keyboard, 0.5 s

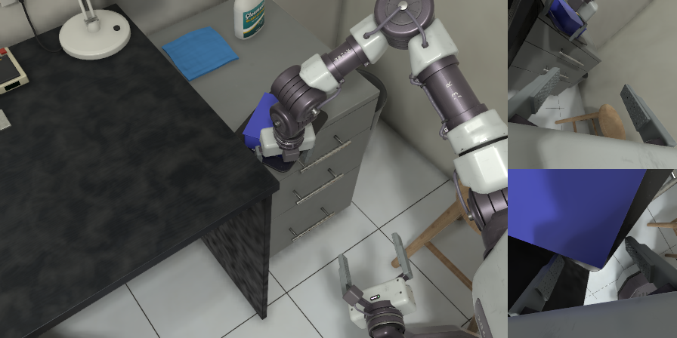R 63 1018 771, -5 97 22, 98 0 22, 104. L 222 951 499, -3 14 99, 83 -55 10, 104. Camera 1038, 0 81 59, 100 0 0

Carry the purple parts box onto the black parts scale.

R> a19 r2 w38 e5 x1
